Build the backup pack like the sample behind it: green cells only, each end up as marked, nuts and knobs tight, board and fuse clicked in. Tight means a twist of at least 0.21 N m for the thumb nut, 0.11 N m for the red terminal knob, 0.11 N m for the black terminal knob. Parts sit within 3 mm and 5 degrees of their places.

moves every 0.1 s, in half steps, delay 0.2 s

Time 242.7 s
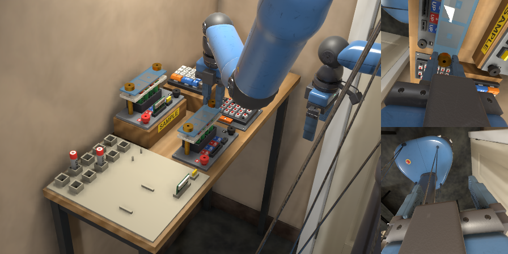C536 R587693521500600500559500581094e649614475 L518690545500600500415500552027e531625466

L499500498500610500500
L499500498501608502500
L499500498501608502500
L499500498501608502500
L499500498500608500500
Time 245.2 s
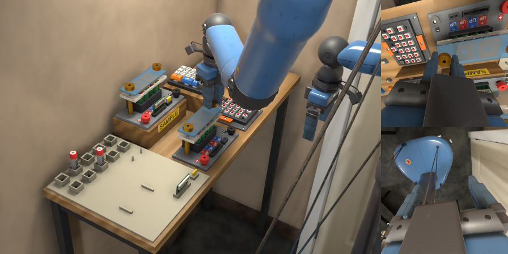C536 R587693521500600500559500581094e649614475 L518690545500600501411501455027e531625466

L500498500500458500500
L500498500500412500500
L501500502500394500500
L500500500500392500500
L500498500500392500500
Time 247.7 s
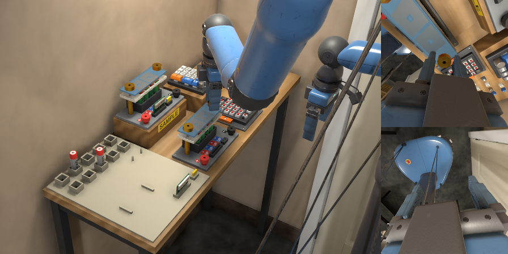C536 R587693521500600500559500581094e649614475 L518690545500600501464499593036e531625466

L500500500500392500486
L500500500502390499500
L500500500502398499500
L500500500500438500500
L500500500500478500500
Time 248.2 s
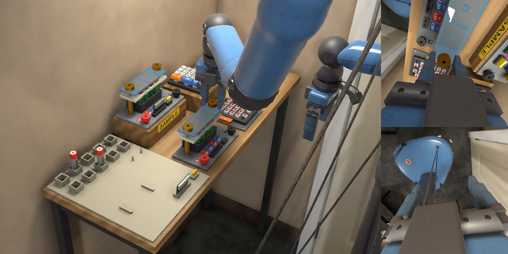C536 R587693521500600500559500581094e649614475 L518690545500600501404500526029e531625466

hold
hold
L500500500500548500500
L500500500500594500500
L500500500500608500500
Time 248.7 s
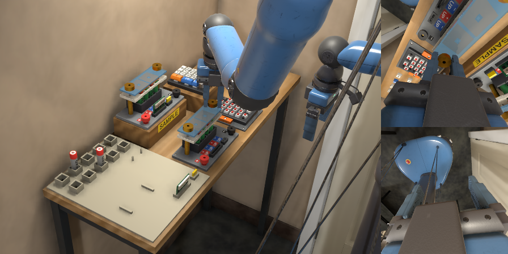C536 R587693521500600500559500581094e649614475 L518690545500600501403500523027e531626466

L500500500500608500500
L500500500498608501500
L500500500499608503500
L500500500501610502500
L500500500500610500500
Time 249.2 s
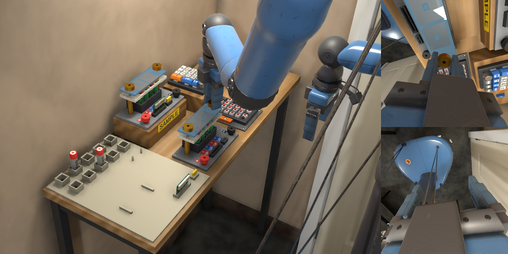C536 R587693521500600500559500581094e649614475 L518690545500600500460500592027e531625466

L500500500500608500500
L500500500500608500500
L501500497500610500500
L501500497500608500500
L501500497498608501500
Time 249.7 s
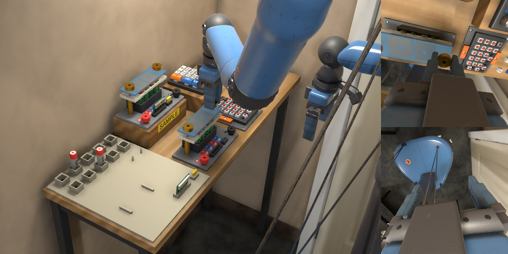C536 R587693521500600500559500581094e649614475 L518690545500600501567499574027e531625466

L499500498501610502500
L499500498501608502500
L499500498499608503500
L499500498498610501500
L499500498498610501500
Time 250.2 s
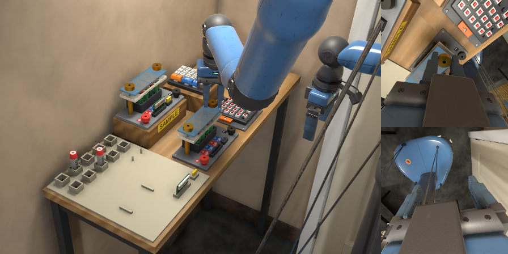C536 R587693521500600500559500581094e649614475 L518691545500600501598500480027e531626466

L499500498499608503500
L499500498501608502500
L499500498501608502500
L499500498501608502500
L499500498501608502500
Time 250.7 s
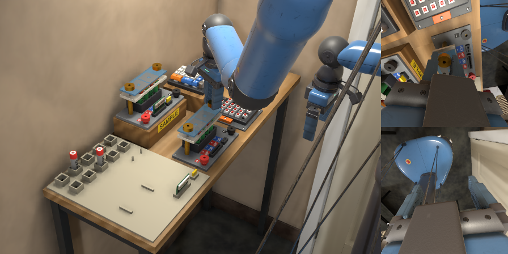C536 R587693521500600500559500581094e649614475 L518691545500600501541500409027e531625466

L499500498501610502500
L499500498501610502500
L499500498501608502510
L499500498500608500509
L499500498498602501500
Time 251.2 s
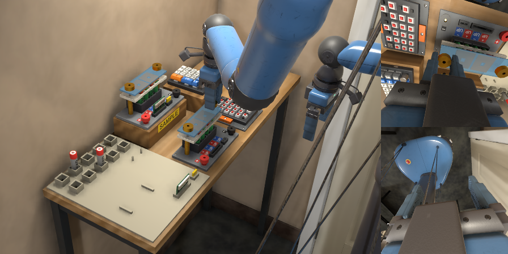C536 R587693521500600500559500581094e649614475 L518691545500600501442501418027e531626466

L499500498501562502500
L500500500500514500500
L500500500500458500500
L498500501500412500500
L500500500500394500500
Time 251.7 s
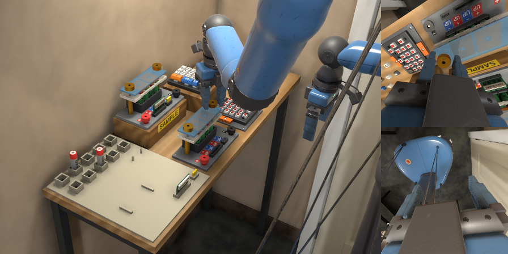C536 R587693521500600500559500581094e649614475 L518691545500600501409500458036e531626466

L501498502500392500500
L501498502500392500500
L500500500502392499500
L500500500502390499500
L499500498499390498500
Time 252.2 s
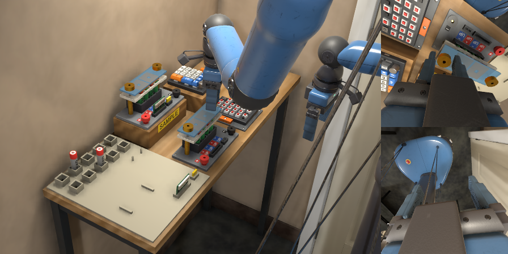C536 R587693521500600500559500581094e649614475 L518691545500600501497501400036e531626466

L500500500499392498500
L500500500500392500500
L500498500500392500500
L500498500500392500500
L500500500502392499500
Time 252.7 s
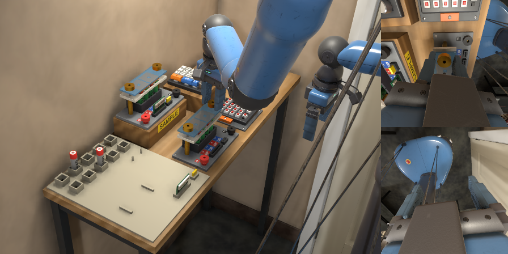C536 R587693521500600500559500581094e649614475 L518691545500600501579501438036e531625466

L500500500502392499500
L500500500499392498500
L500500500499392498500
L500500500500392500500
L500498500500392500500
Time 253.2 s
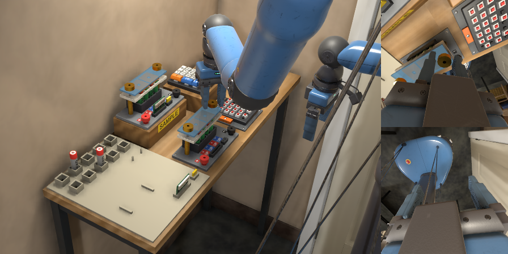C536 R587693521500600500559500581094e649614475 L518691545500600500589500546036e531625466

L502498499502390499500
L500500500502390499500
L500500500500392500500
L500500500499392498500
L500500500501392497500
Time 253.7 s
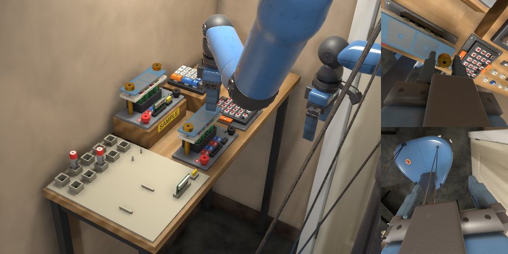C536 R587693521500600500559500581094e649614475 L518691545500600501505499600036e531625466

L500500500500392500500
L500500500500392500500
L500498500500392500487
L499498498500392500500
L500500500500400500500
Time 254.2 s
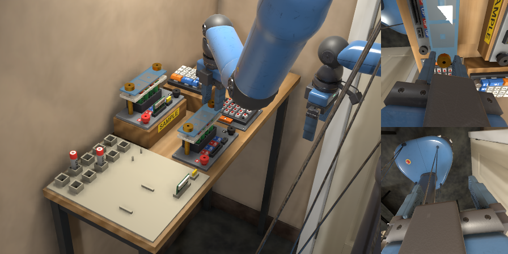C536 R587693521500600500559500581094e649614475 L518691545500600500416500555036e531625466

L500500500500436500500
hold
hold
hold
hold
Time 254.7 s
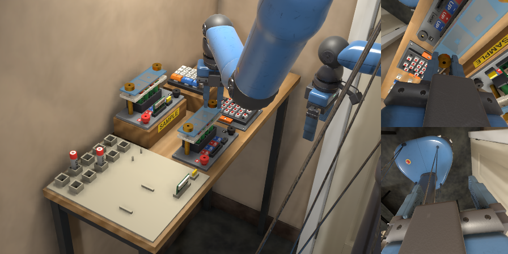C536 R587693521500600500559500581094e649614475 L518691545500600500400500509025e531625466

hold
L500498500500546500500
L500500500500592500500
L500500500500608500500
L500500500501608502500
L500500500501608502500
L500500500500608500500
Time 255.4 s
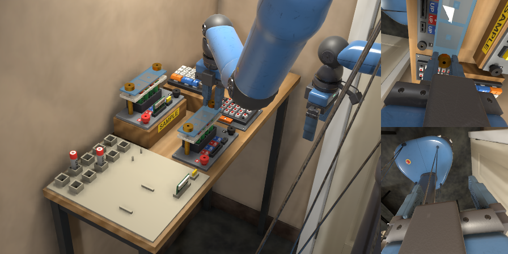C536 R587693521500600500559500581094e649614475 L518691545500600500427500568025e531625466

L500500500500608500500
L502500499500608500500
L502500499500608500500
L502500499501610502500
L501500497499610503500
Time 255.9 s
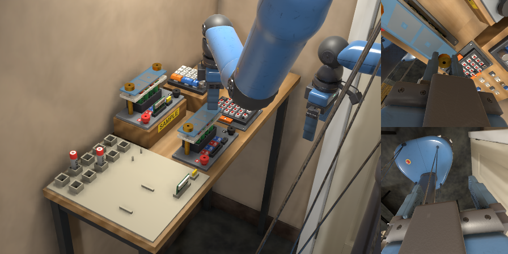C536 R587693521500600500559500581094e649614475 L518691545500600501521499598025e531625466

L501500497498608501500
L501500497498608501500
L501500497500608500500
L501500497500608500500
L501500497498608501500
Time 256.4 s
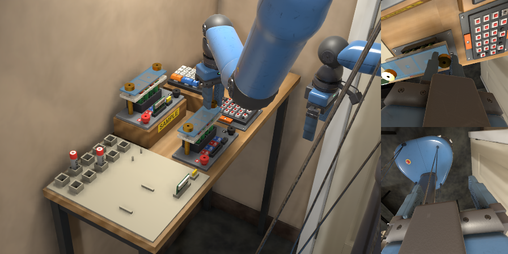C536 R587693521500600500559500581094e649614475 L518691545500600501595500531025e531626466

L499500498498608501500
L499500498499608503500
L499500498501610502500
L499500498500610500500
L499500498498608501500
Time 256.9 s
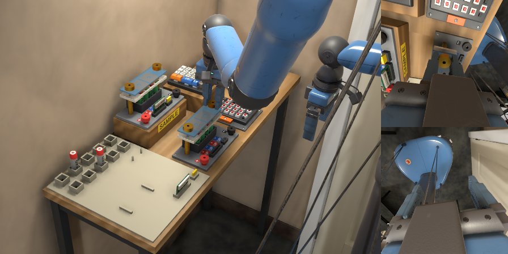C536 R587693521500600500559500581094e649614475 L518691545500600501575501434025e531625466

L499500498499608503500
L499500498501608502500
L499500498500608500500
L497500499500608500500
L497500499501608502510
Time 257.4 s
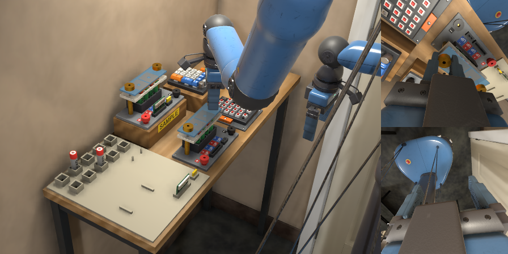C536 R587693521500600500559500581094e649614475 L518691545500600501481501402025e531625466

L497500499501610502500
L497500499501602502500
L498500501500562500500
L500500500500514500500
L500498500500456500500
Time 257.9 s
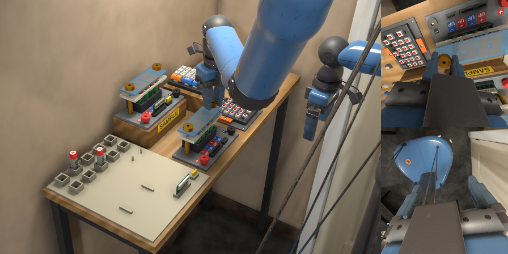C536 R587693521500600500559500581094e649614475 L518691545500600501408500460035e530625466

L502498499500412500500
L503498501500394500500
L500500500500392500500
L500500500500392500500
L500500500500392500500
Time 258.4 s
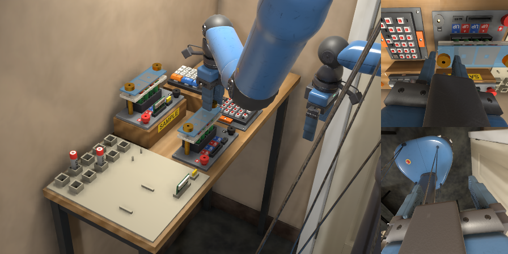C536 R587693521500600500559500581094e649614475 L518691545500600501448500414035e531625466

L500500500500392500500
L500498500502390499500
L500498500502390499500
L500500500499392498500
L500500500499392498500
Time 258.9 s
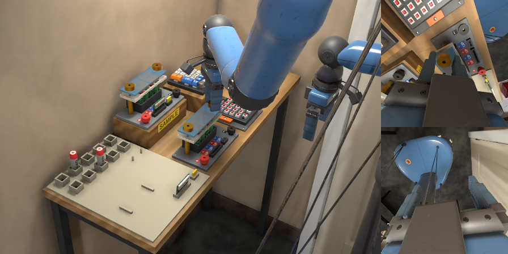C536 R587693521500600500559500581094e649614475 L518691545500600501548501412035e531626465

L500500500500392500500
L500500500500392500500
L500498500502392499500
L500498500502392499500
L499500498499392498500
